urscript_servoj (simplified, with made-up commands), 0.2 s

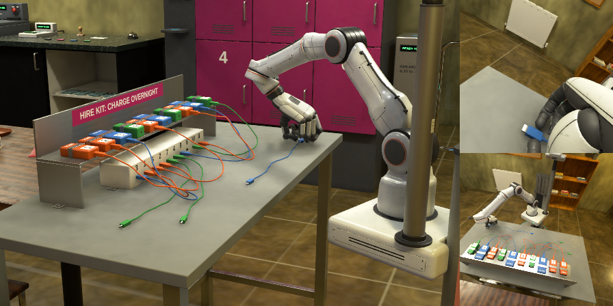R joints 8 39 74 -65 117 117, 607 -199 819, 7 -16 -98, -91 -41 0, 10, tips 24 44 154, 25 90 157, 9 61 105, -14 57 94, -30 56 84. Torso joints 360. Base. Camera -797 1453 1401, 70 -66 -28, -68 -73 0
servoj([0.1310, 0.6842, 1.2939, -1.1388, 2.0458, 2.0409])
rq_move(236)
set_thumb([0.024, 0.044, 0.154])
set_index([0.025, 0.090, 0.157])
set_middle([0.009, 0.061, 0.105])
set_ring([-0.014, 0.057, 0.094])
set_little([-0.030, 0.056, 0.084])
set_torso([0.360])
set_base([0.000, 0.000, 0.0000])

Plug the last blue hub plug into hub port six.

rq_move(245)
set_thumb([0.024, 0.048, 0.154])
set_index([0.026, 0.085, 0.156])
